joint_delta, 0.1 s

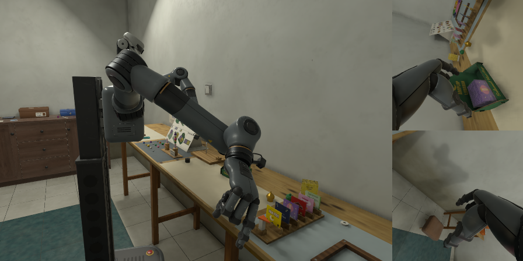R joints 12 121 -51 97 73 -76 84, 281 -756 221, -51 -7 -86, 3 -100 7, 60, tips 17 -6 124, 28 98 125, 6 44 75, -13 40 67. L joints 111 36 -128 111 13 -37 84, 570 -59 144, 52 20 -83, -45 89 -7, 61, tips 17 6 124, 28 -98 125, 6 -45 71, -13 -40 63. Torso joints 665. Base. Camera 110 -1161 518, 24 95 -21, 97 -24 2

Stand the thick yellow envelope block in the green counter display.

R500498501499499498500501t500500500m500500500r500500500 L538509502533535493495499t500500500i500500500m500501503r500500502 B500500500
